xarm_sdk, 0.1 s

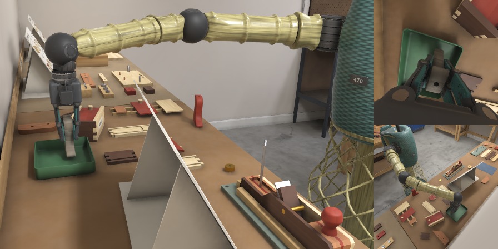R 1016 -334 937, 0 0 -100, -98 20 0, 23. Base. Camera 1278 673 1324, -52 -79 -34, -84 54 3
arm.set_servo_cartesian([1015.8, -334.4, 936.9, 180.0, 0.3, -101.7])
arm.set_gripper_position(177)
base.move(0.0, 0.0, 0.0)

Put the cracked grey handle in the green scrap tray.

arm.set_servo_cartesian([1016.6, -334.1, 928.3, 180.1, 0.2, -101.7])
arm.set_gripper_position(106)
base.move(0.1, 0.0, 0.0)
